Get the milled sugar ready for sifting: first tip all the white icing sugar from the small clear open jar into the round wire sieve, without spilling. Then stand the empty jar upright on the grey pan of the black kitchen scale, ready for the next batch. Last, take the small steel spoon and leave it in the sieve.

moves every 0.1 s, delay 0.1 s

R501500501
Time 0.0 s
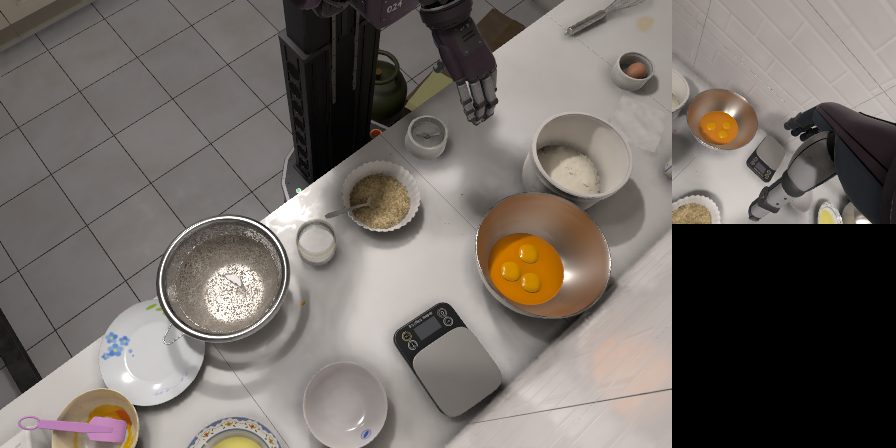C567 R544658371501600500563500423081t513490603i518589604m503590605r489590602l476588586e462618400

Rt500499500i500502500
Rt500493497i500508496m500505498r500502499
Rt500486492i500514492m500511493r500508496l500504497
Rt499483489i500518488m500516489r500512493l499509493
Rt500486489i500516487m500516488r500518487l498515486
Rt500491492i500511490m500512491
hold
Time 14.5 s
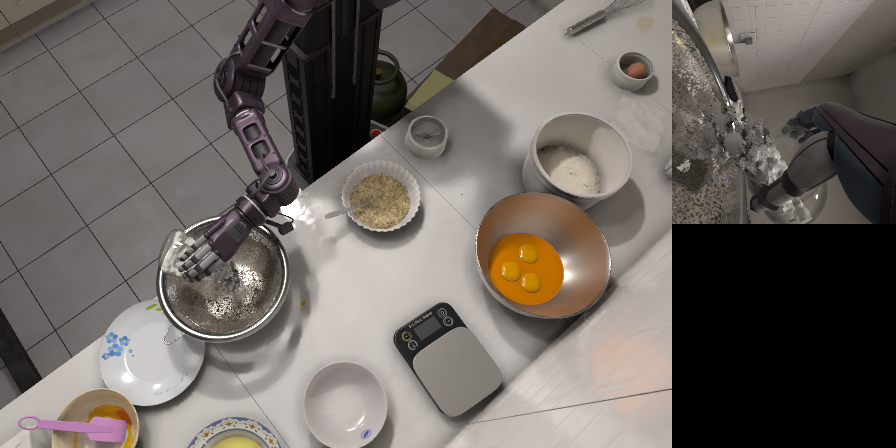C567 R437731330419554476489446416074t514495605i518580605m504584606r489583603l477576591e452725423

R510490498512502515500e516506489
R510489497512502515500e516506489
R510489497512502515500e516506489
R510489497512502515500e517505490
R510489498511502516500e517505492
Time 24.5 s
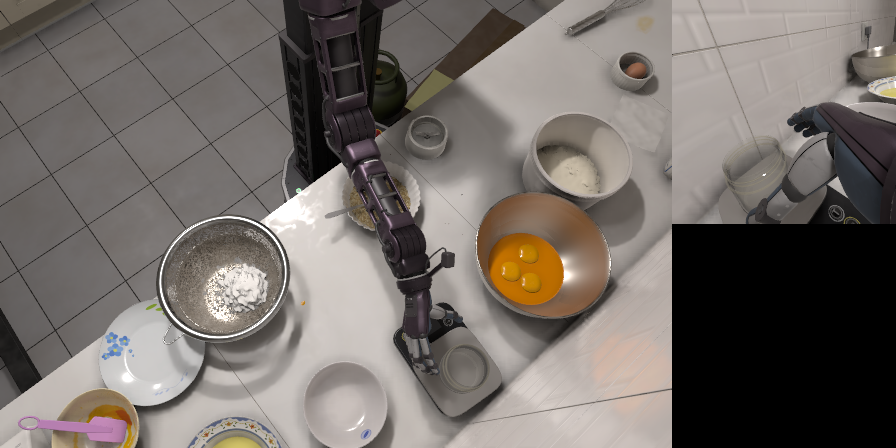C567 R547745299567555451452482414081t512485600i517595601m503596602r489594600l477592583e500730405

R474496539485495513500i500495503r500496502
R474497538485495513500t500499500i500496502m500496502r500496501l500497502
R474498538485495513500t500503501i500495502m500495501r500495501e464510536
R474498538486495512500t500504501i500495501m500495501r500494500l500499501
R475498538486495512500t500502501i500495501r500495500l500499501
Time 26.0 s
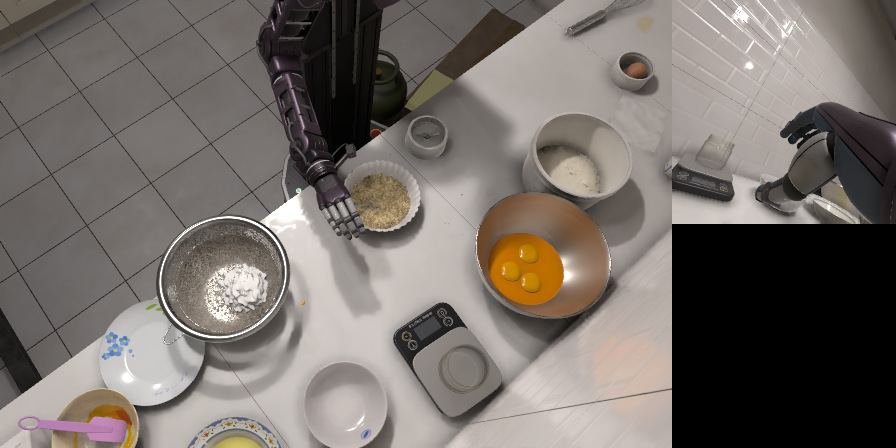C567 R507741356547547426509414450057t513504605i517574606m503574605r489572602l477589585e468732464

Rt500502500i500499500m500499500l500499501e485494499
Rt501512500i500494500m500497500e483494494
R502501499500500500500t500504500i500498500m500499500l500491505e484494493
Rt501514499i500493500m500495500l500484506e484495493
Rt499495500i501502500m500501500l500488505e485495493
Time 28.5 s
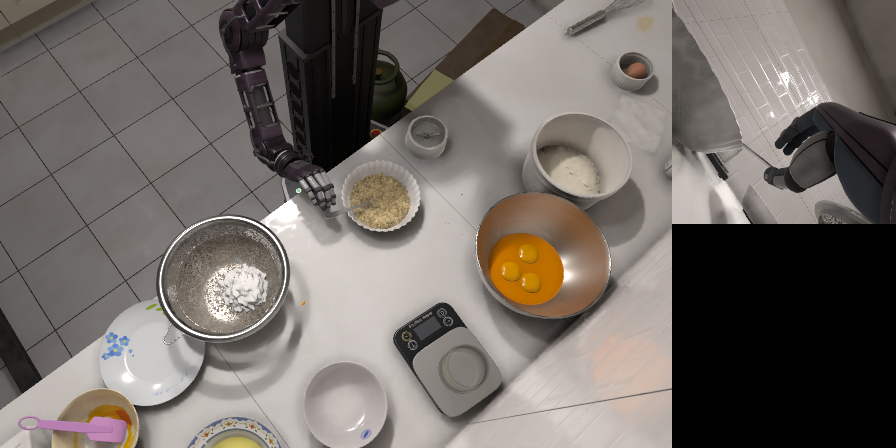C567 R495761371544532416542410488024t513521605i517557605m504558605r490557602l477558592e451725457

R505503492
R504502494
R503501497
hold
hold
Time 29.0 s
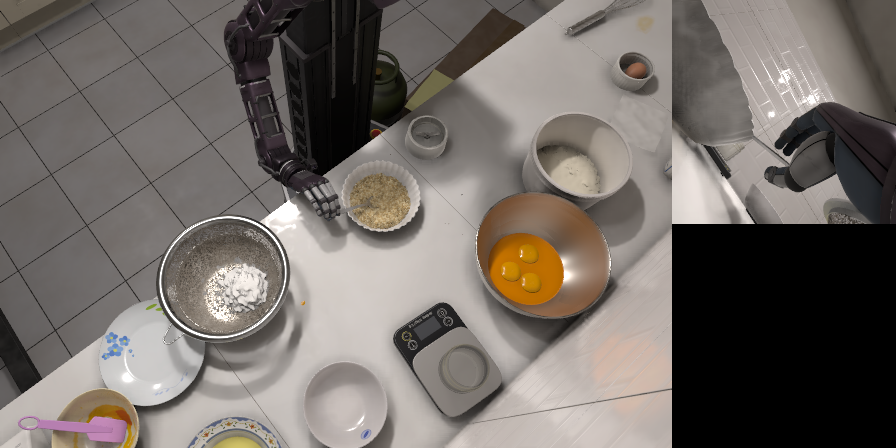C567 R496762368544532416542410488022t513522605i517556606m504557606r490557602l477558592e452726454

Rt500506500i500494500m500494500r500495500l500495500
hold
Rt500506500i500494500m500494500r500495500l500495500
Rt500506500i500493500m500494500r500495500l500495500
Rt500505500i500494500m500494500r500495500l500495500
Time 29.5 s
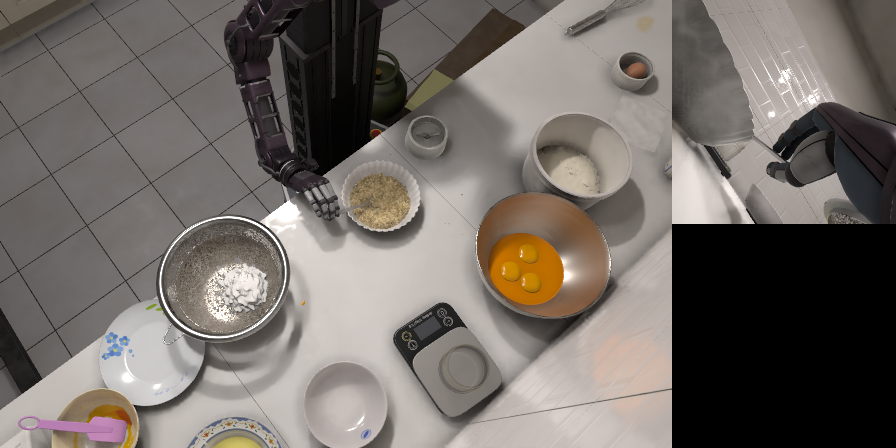C567 R496762368544532416542410488009t513529605i517549606m504550606r490551602l477552592e452726454

Rt500505500i500493500m500494500r500495500l500494500
Rt500506499i500498499m500494499r500495500l500494500
Rt500503499i500497499m500499499r500492500l500493500
Rt500503499i500497499m500500499r500493500l500493500
Ri500496499
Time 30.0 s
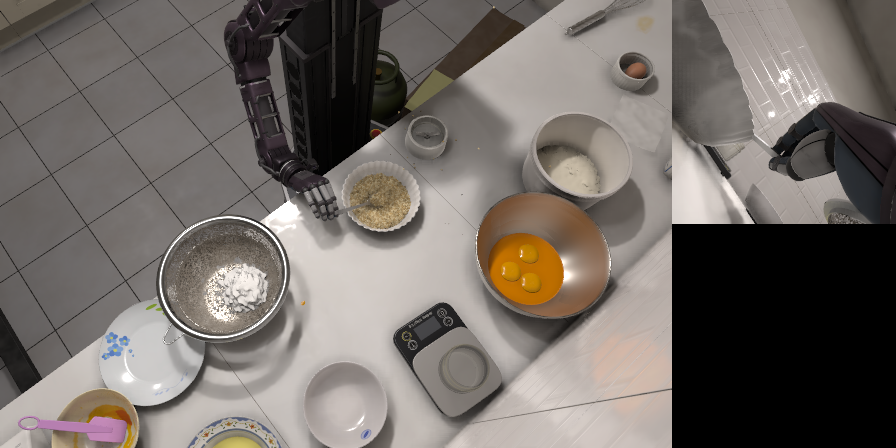C567 R496762368544532416542410488000t513533605i518546606m504545605r489541602l476543592e452726455

Rt500502499
hold
hold
hold
hold
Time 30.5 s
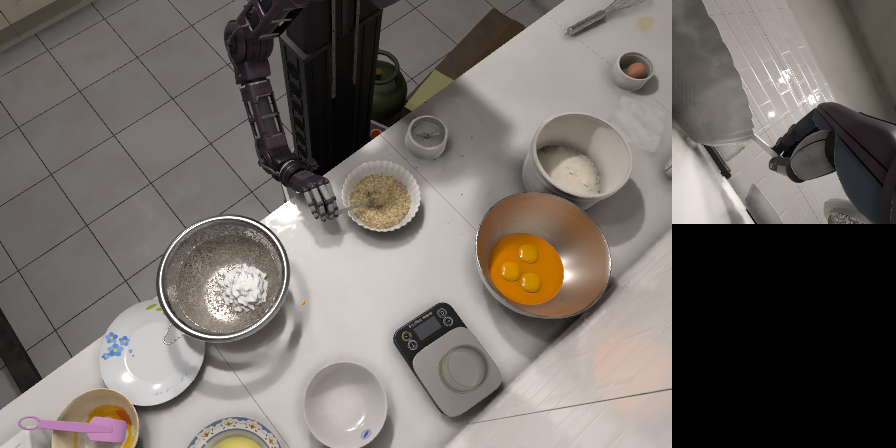C567 R496762368544532416542410488000t513533604i518545606m504545605r489539602l477540592e452726455

hold
hold
hold
hold
R501496500506501503500t500504499m500499500
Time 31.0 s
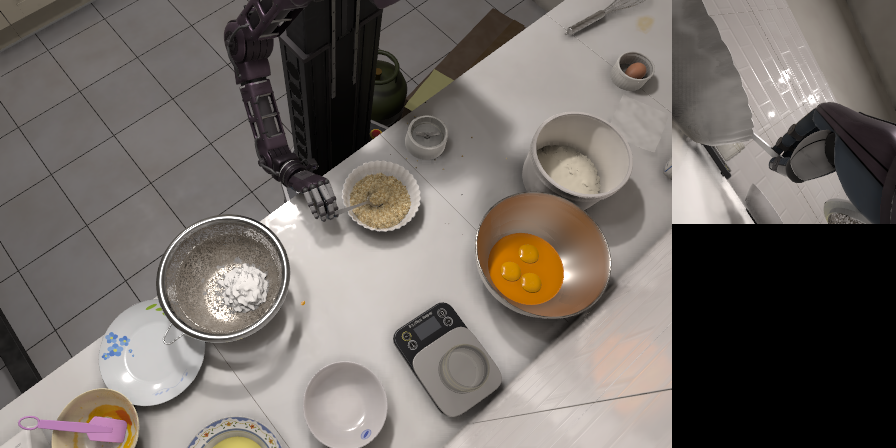C567 R496762368544532416542410488000t513533604i518545606m504545605r489539602l477540592e452726455

R502491499512502506500t501509497i499494497m500498499
R502489499516502508500t501513495i499491496m500497498
R503491498517502508500
R504494496518502508500
R505496495518502508500m500497499
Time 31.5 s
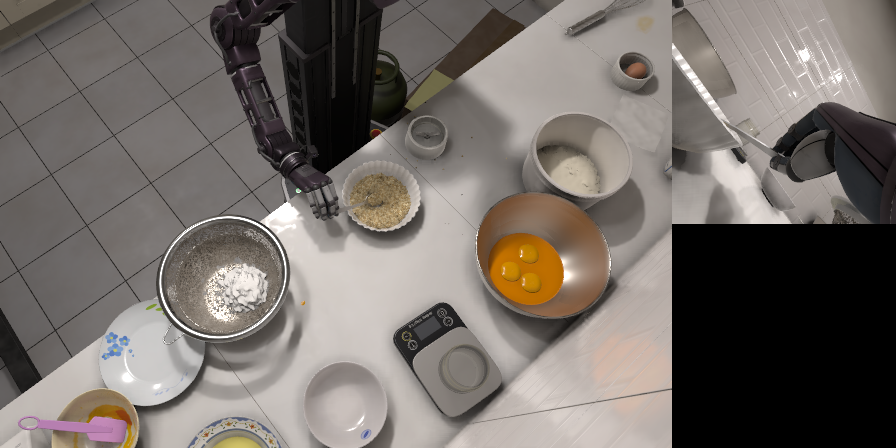C567 R497759367536557427552422465000t513534604i518544605m503545604r489539602l477540592e444719459

R505497494519502509500m500496499
R505498494518502509500
R505498495518502508500
R506498494518502508500
R506498494519502509500
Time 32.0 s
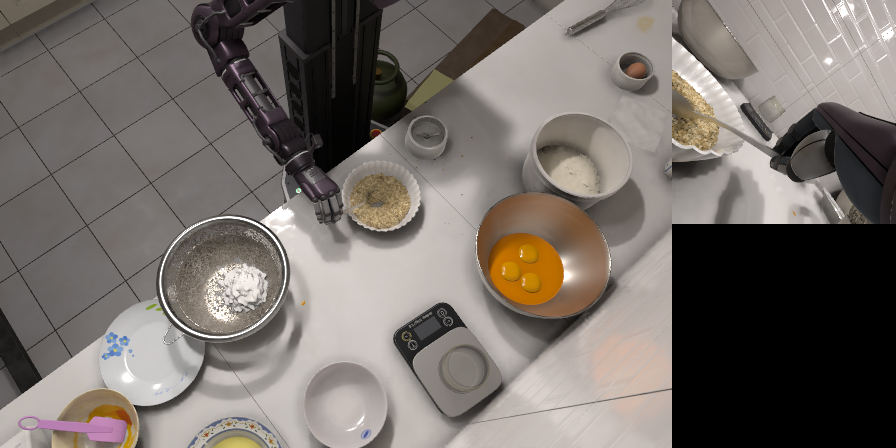C567 R499759365524582448560445442000t513534604i518544605m503545605r489539602l477540592e437713451

R506498493519502509500
R505498494518502508500
R505498494518502508500
R505499494518502509500
R506498493518502509500
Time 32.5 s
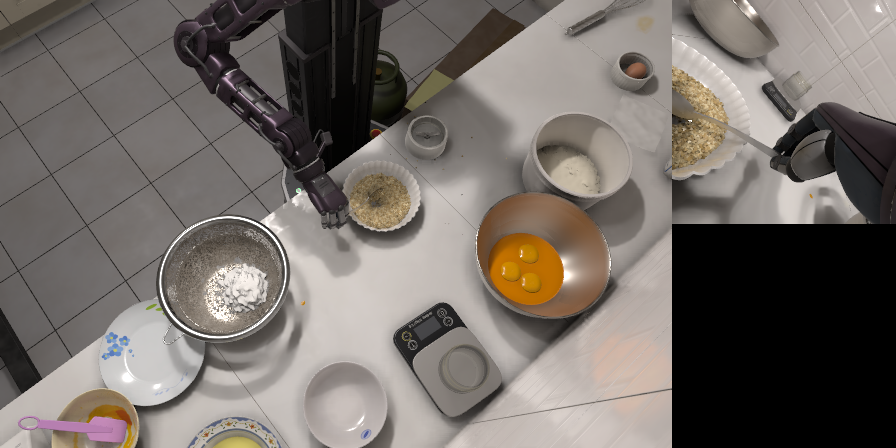C567 R500758363510597476563476427000t513534604i518544605m503544605r489539602l477540592e432708433

R506499493518501509500
R506499493518501508500
R505500493519502508500t502511496i499493497m501495497
R505499493518502508500
R505499494518502508500
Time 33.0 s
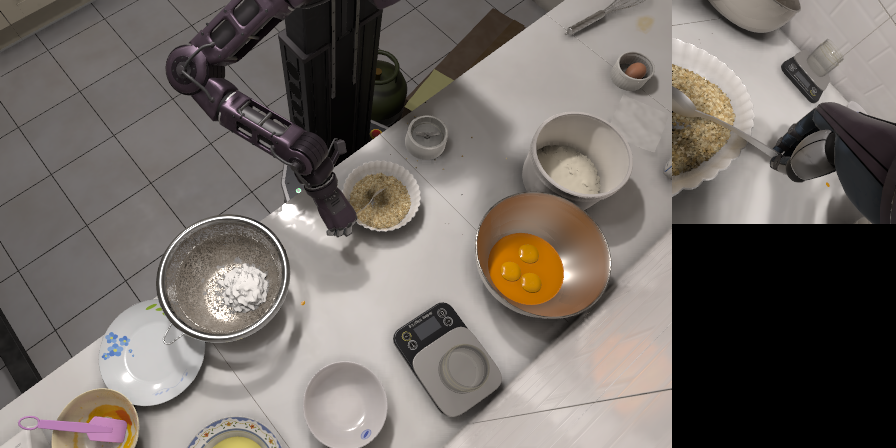C567 R502758360495600508562509422000t513534604i517544605m504544604r489539602l477540592e434701411

R505499495516502508500
R504499496510501505500
R502499499504500502500
hold
hold
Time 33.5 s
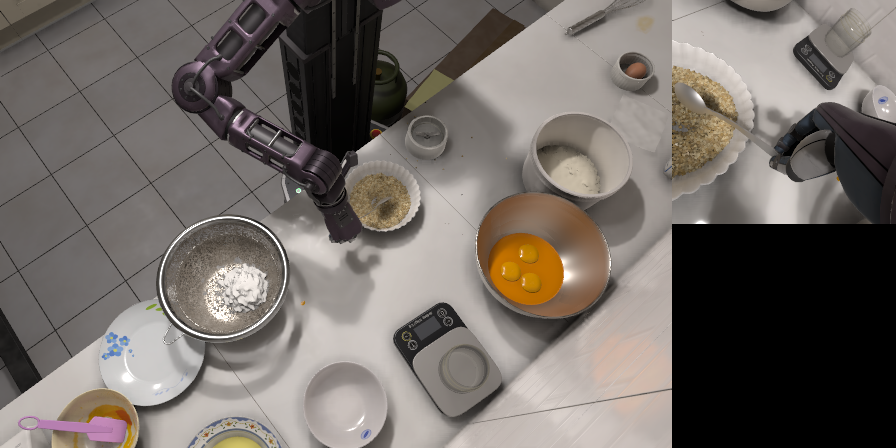C567 R503758359488596524560526424000t514535604i517545605m504543604r489539602l477540592e438699403

hold
hold
hold
Rt500510496i500491497m500497499
R501498500
R498488495497500499500
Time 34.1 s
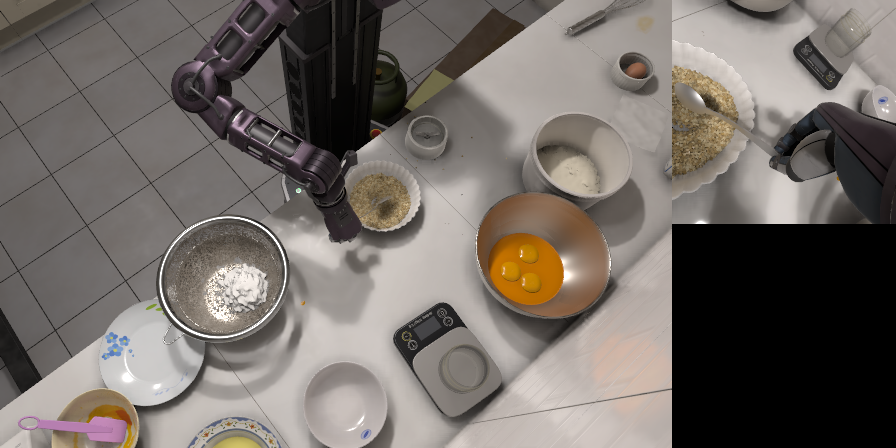C567 R503758359488596523560526424000t513534604i517545606m504543604r489539602l477540592e438699403

R494475490494500497500
R489462485492499496500
R487455482490499496500
R487452480489499496500t500509497i499493497
R486452480488499495500
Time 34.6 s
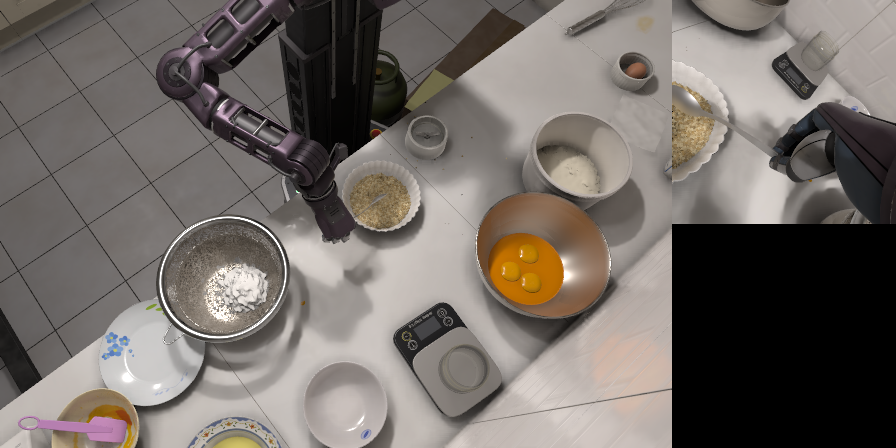C567 R499745353493599513561515423000t513534604i518544606m504544604r489539602l477540592e433691404

R481456479488498495500
R472462478488498495500
R462476479488499495500
R454489480488499495500
R450497481488499495500
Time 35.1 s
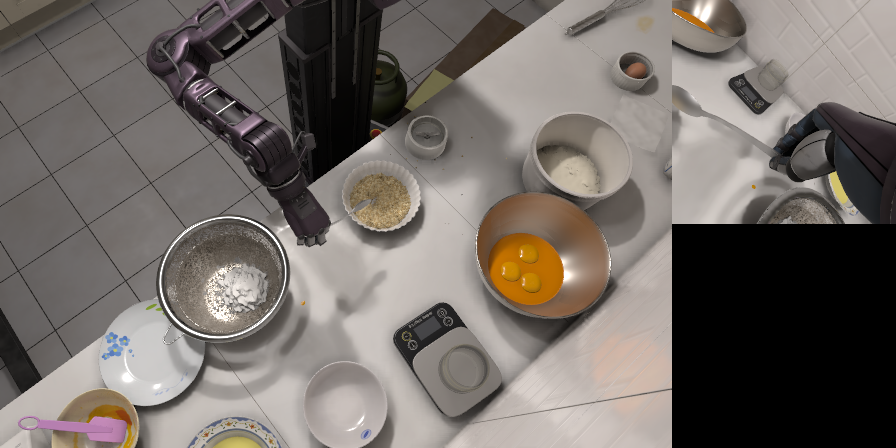C567 R487725342502600492564493423000t513534604i517544605m504543604r489539602l477540592e428692413

R448499482488499495500
R448500482488499495500
R449501482488499496500
R449501481488499496500
R450502481489499496500
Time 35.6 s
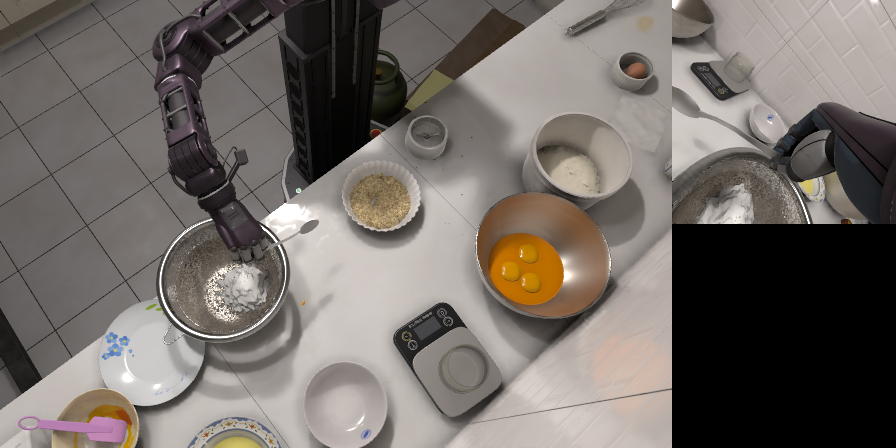C567 R458724330512595470563470429000t513534604i517544605m504543604r489539602l477540592e429700423

R453510482490499496500
R459520484491499497500
R469534488494499499500
R481545492497500500500
R489547495
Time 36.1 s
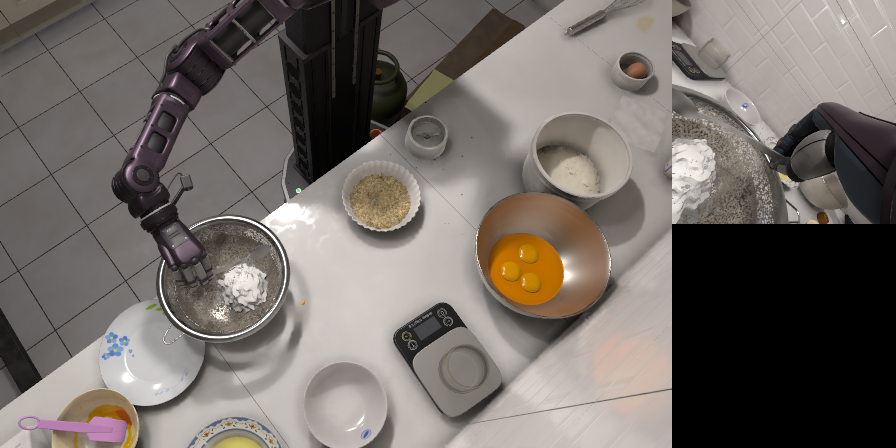C567 R437734322519589457562456435000t513534604i517544605m504543605r489539602l477540592e435706416

R494541496
R496531497
R497521498
R498515499
R499512500
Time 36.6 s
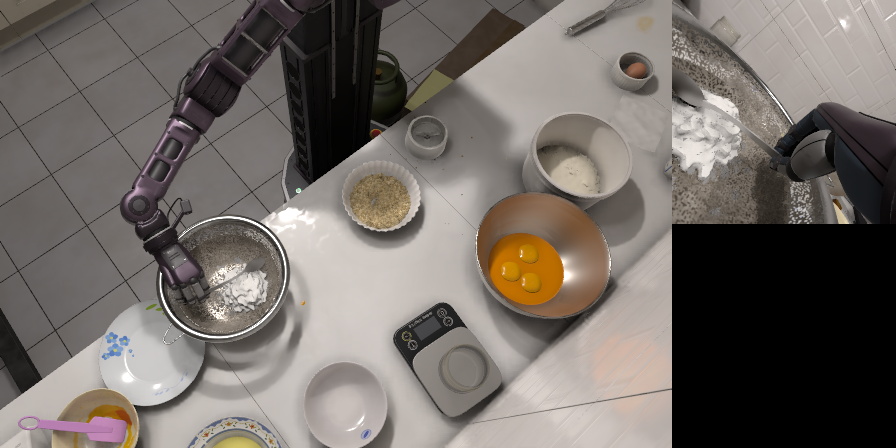C567 R434751320519588457562455435000t513534604i517544605m504543605r489539602l477540592e441708408

R500507500
hold
hold
hold
hold
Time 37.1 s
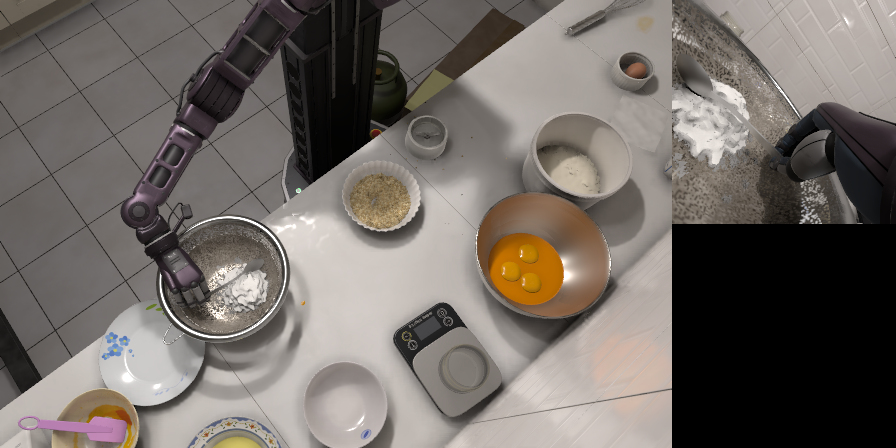C567 R433754320518588457562456435000t513534604i517544605m504543604r489539602l477540592e442708406

hold
R502498501
hold
hold
hold
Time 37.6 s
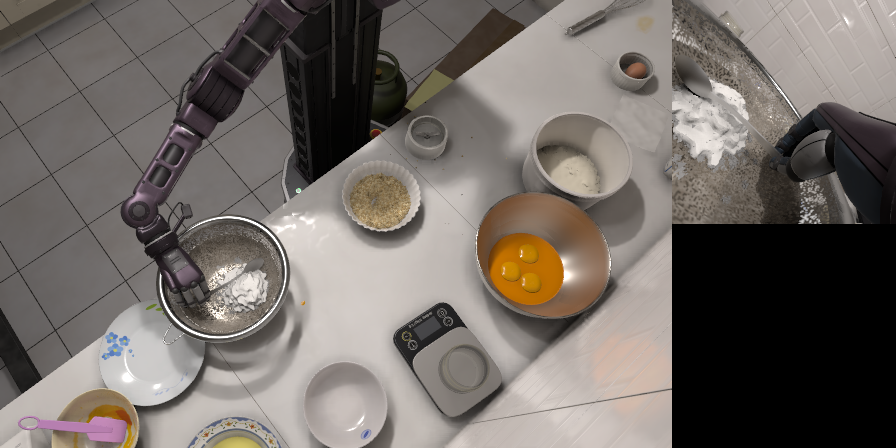C567 R434754320518589457562456435000t513534604i517544605m504543604r489539602l477540592e442708407

hold
Rt500507497i500495498
Rt500503499i500498499m500499499
Rt500499500i500501500m500501500r500501500l500501500
Rt500497500i500503500m500504500r500504500l500504500
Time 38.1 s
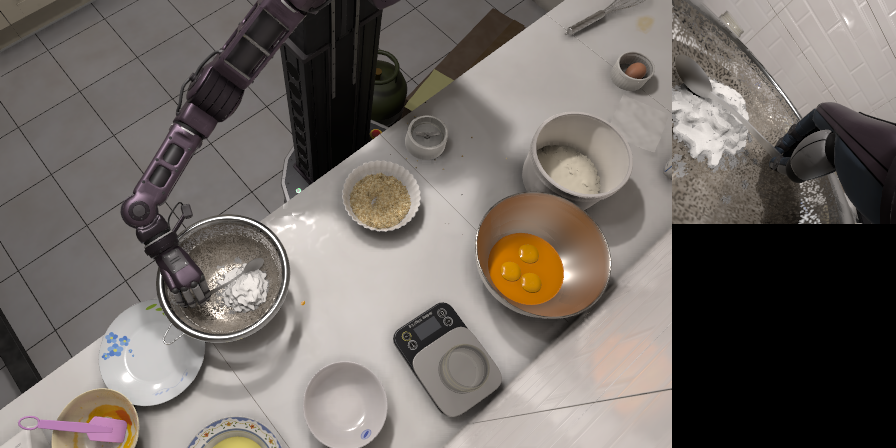C567 R434754320518588457562456435000t513533604i517544605m504543604r489539602l477540592e442708407

Rt500495500i500505500m500505500r500506500l500505500
Rt500489500i500514500m500511500r500513500l499516501
Rt500491500i500510500m500509501r500510500l499513500
Rt500495500i500506500l500509500
Rr500506500l501505499
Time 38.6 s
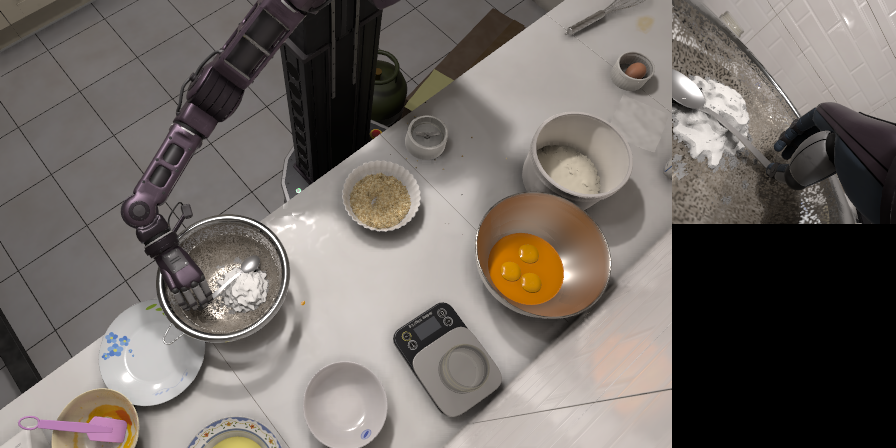C567 R434754320518588457562456435020t513523604i517556605m504554605r489551602l476554592e442708407

hold
R502497501t500498500i500502500m499503500r500506500l500504500
R503485502l500503500
R504472504t500495500i500505500m500506500r500505500l500505500
R506460508m500504500r500504500e482494523
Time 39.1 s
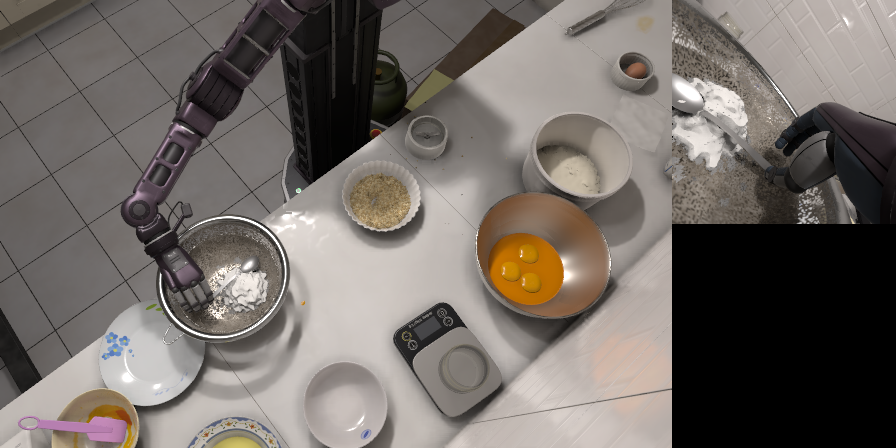C567 R434750320518589457562456435024t513521604i517558605m503557605r489558602l477560592e440708410

R508454513t500495500i500505500m500505500r500505500l500505500
R510453518t500496500m500504500r500504500l500504500
R511456521t500495500i500504500m500505500r500505500l500505500
R510462521r500503500
R509470517m500502500
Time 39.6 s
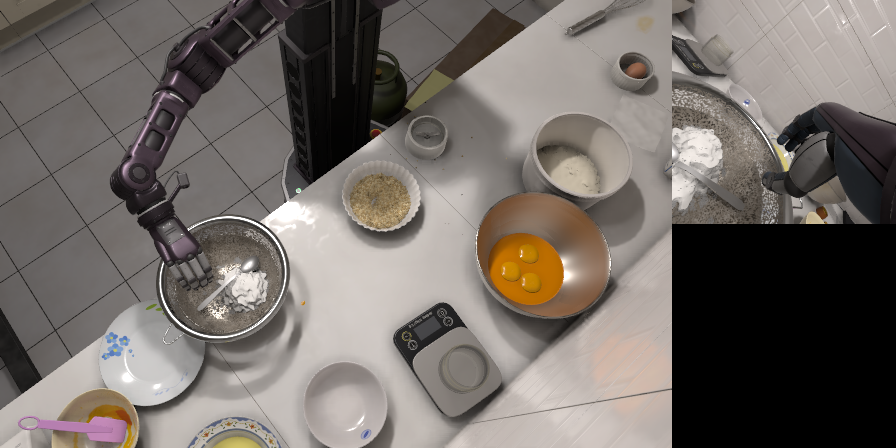C567 R438729328518589457562456435037t513515604i517564605m503565605r489565602l477567592e431704425

R506482510
hold
hold
hold
hold
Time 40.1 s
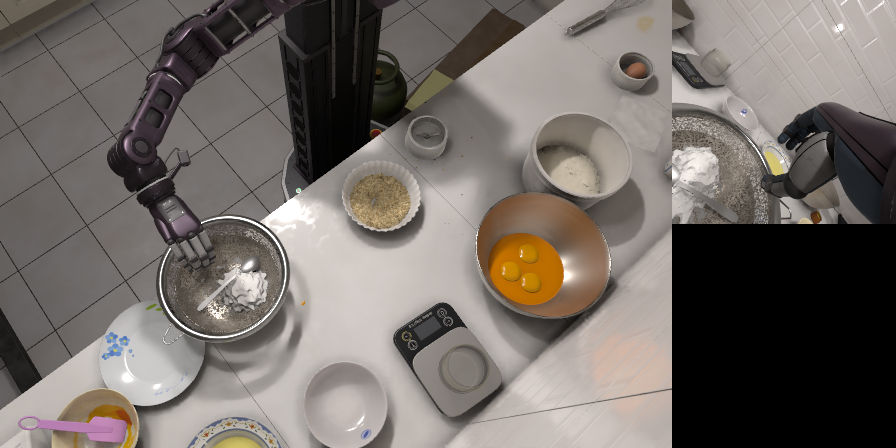C567 R439722331518588457562456435040t513513604i517565605m503566605r489566602l477568592e430703427

hold
R502500500
hold
hold
hold
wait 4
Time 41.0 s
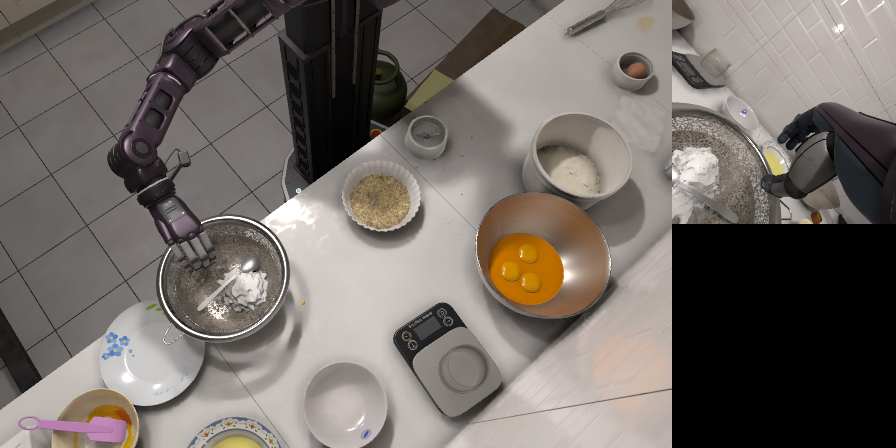C567 R439722331518588457562456435040t513513604i517565605m503566605r489566602l477568592e430703427

hold
hold
hold
hold
hold
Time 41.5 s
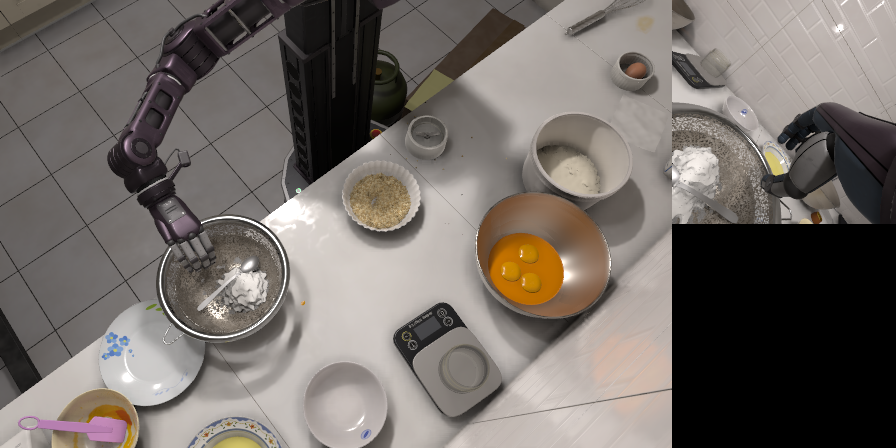C567 R439722331518588457562456435040t513513604i517565605m503566605r489566602l477568592e430703427

hold
hold
hold
hold
hold
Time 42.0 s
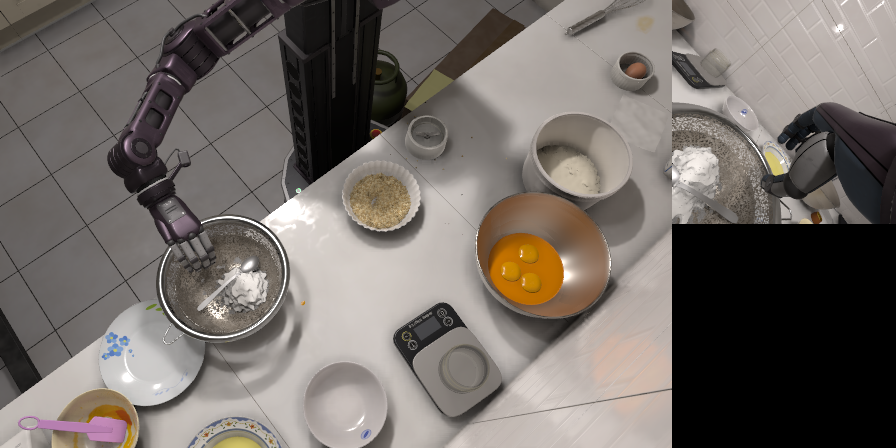C567 R439723331518588457562456435040t513513604i517565605m503566605r489566602l477568592e430703427

done
